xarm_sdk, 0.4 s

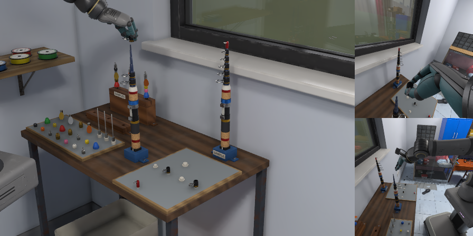R 566 -154 407, 55 -6 -83, -10 -99 0, 5, tips 13 26 105, 13 49 106, 6 37 56. Base. Camera -677 -905 748, 83 41 -38, 43 -90 -2
arm.set_servo_cartesian([565.9, -154.0, 407.4, 179.9, -33.9, -5.8])
arm.set_gripper_position(49)
arm.move_thumb(12.7, 25.9, 104.6)
arm.move_index(13.1, 49.5, 105.9)
arm.move_middle(5.6, 36.7, 55.9)
base.move(0.0, 0.0, 0.0)

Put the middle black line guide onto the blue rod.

arm.set_servo_cartesian([576.7, -130.6, 401.8, 179.9, -33.9, -5.3])
arm.set_gripper_position(0)
arm.move_thumb(12.8, 33.5, 102.9)
arm.move_index(14.1, 41.0, 104.0)
arm.move_middle(5.6, 36.6, 55.7)
base.move(-0.1, 0.1, 0.0)
